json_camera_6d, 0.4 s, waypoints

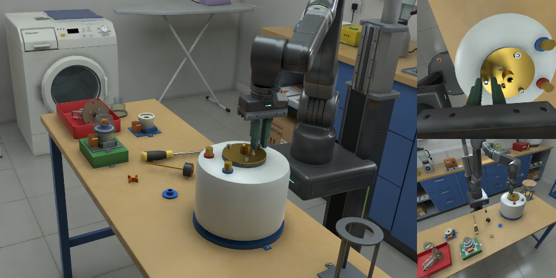R 124 9 1154, -5 91 42, -93 11 -36, 16. Camera 698, 5 -91 -42
{"arm": {"position": [0.124, 0.009, 1.154], "rotation": [0.373, 0.406, -0.834, -0.926, 0.114, -0.359], "gripper": 0.016}}

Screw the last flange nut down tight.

{"arm": {"position": [0.125, 0.010, 1.154], "rotation": [0.964, 0.155, -0.218, -0.262, 0.391, -0.882], "gripper": 0.016}}
